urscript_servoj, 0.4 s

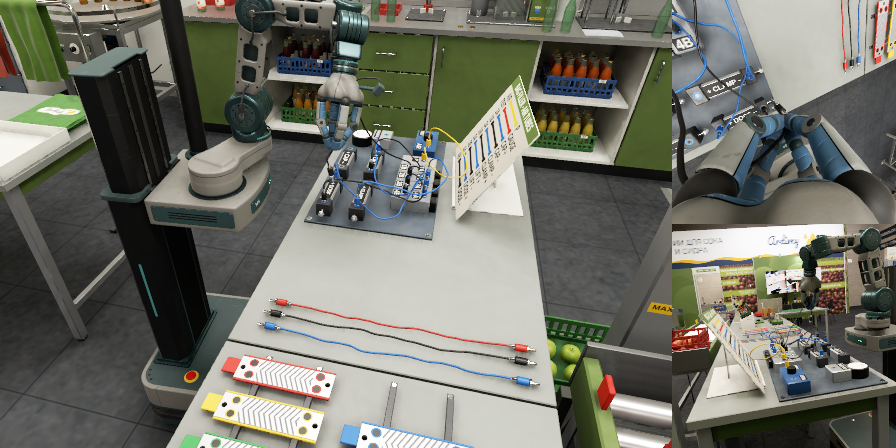R joints -69 69 4 100 70 67 90, 390 -11 1075, -9 -37 -92, -91 -34 23, 1, tips 0 -10 160, 11 0 161, 0 10 161, -10 0 161. Torso joints 568. Base. Camera 572 -1043 1584, -14 80 -59, 99 17 -1
servoj([-1.2062, 1.1985, 0.0768, 1.7368, 1.2302, 1.1627, 1.5728])
rq_move(253)
set_thumb([0.000, -0.010, 0.160])
set_index([0.011, 0.000, 0.161])
set_middle([0.000, 0.010, 0.161])
set_ring([-0.010, 0.000, 0.161])
set_torso([0.568])
set_base([0.000, 0.000, 0.0000])

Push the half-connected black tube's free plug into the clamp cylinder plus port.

servoj([-1.2006, 1.2520, 0.0723, 1.8479, 1.1752, 0.9621, 1.5432])
rq_move(255)
set_thumb([0.000, 0.007, 0.151])
set_index([-0.012, 0.000, 0.148])
set_middle([0.000, -0.013, 0.148])
set_ring([0.013, 0.000, 0.148])
set_base([0.000, 0.000, -0.0001])
